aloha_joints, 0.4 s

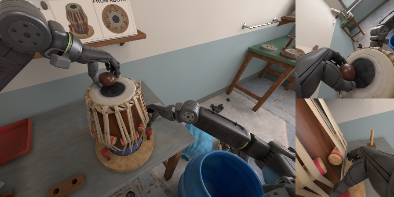R joints 24 51 -36 121 68 -40 55, 467 -82 848, -11 81 -57, 99 14 0, 81, tips 13 -10 103, 18 90 104, 3 90 105, -10 90 102, -24 88 86. L joints 86 33 -54 109 86 -80 15, 474 18 1069, 7 -11 -99, -50 85 -13, 47, tips 13 -9 104, 17 -68 105, 3 -69 105, -10 -64 102, -23 -64 92. Torso joints 612. Base. Head -14 43. Camera 134 -21 1288, 71 -18 -68, -24 -97 0
[1.507, 0.579, -0.950, 1.901, 1.503, -1.391, 0.264, 0.59, 0.013, -0.009, 0.104, 0.017, -0.068, 0.105, 0.003, -0.069, 0.105, -0.010, -0.064, 0.102, -0.023, -0.064, 0.092, 0.417, 0.898, -0.632, 2.106, 1.184, -0.697, 0.954, 1.00, 0.013, -0.010, 0.103, 0.018, 0.090, 0.104, 0.003, 0.090, 0.105, -0.010, 0.090, 0.102, -0.024, 0.088, 0.086, 0.612, 0.000, 0.000, 0.000, -0.245, 0.748]

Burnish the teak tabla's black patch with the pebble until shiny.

[1.507, 0.579, -0.950, 1.901, 1.503, -1.390, 0.264, 0.69, 0.013, -0.005, 0.104, 0.017, -0.073, 0.105, 0.003, -0.074, 0.105, -0.010, -0.073, 0.102, -0.023, -0.076, 0.092, 0.417, 0.898, -0.632, 2.106, 1.184, -0.696, 0.953, 1.00, 0.013, -0.010, 0.103, 0.018, 0.089, 0.104, 0.003, 0.089, 0.105, -0.010, 0.090, 0.102, -0.023, 0.087, 0.086, 0.612, 0.000, 0.000, 0.000, -0.246, 0.747]
